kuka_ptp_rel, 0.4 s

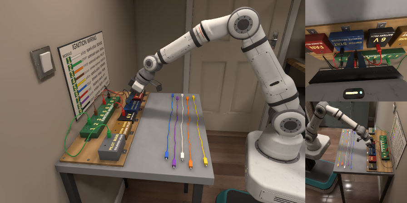R joints -2 27 96 17 25 -26, 729 53 927, 55 14 -82, -26 97 0, 11. Torso joints 364. Base. Camera 279 785 1350, 36 -81 -46, -92 -39 -4

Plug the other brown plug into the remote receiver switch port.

PTP_REL {A1 -0.08, A2 0.57, A3 0.69, A4 0.76, A5 -1.22, A6 -0.78}
GRIP(0.0)
